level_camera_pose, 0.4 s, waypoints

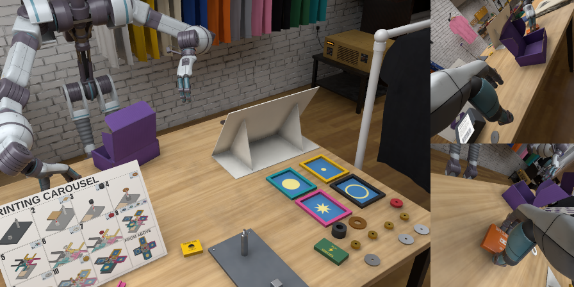R -577 881 1120, 18 98 -10, 49 0 87, 66, tips 21 11 153, 30 97 155, 6 98 155. L -158 740 1650, 7 99 -11, 6 10 99, 85, tips 22 -6 154, 30 -111 154, 6 -111 154. Base. Camera 907, -2 52 85, 100 4 0
R356720530518598490549500587066t500500500i500500500m500500500 L461685663507599489506510599085t500500500i500500500m500500500 B500500500

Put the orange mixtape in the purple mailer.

R356702533518598490549500587051t500511500i500493499m500496499 L461685662507599489506510599085t500499500m500501500
